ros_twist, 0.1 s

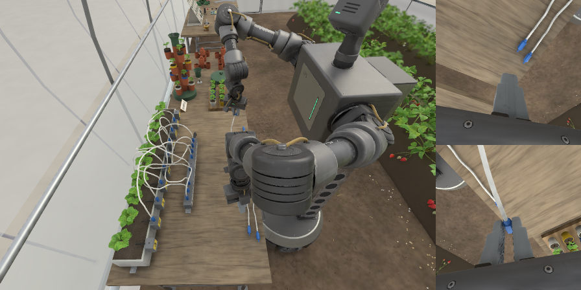R 377 -215 185, -9 -23 -97, 93 -38 1, 12. L 405 327 186, -5 24 -97, -97 -23 0, 0. Base. Camera 474 627 884, 1 -66 -75, -100 3 -4

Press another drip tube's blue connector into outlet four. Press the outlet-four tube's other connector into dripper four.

right_twist: {linear: {x: 0.000, y: 0.003, z: 0.000}, angular: {x: 0.00, y: 0.00, z: 0.00}}
right_gripper: {position: 0.000}
left_twist: {linear: {x: 0.000, y: 0.000, z: 0.000}, angular: {x: 0.00, y: 0.00, z: 0.00}}
left_gripper: {position: 0.000}
cmd_vel: {linear: {x: 0.000, y: 0.000}, angular: {z: 0.00}}
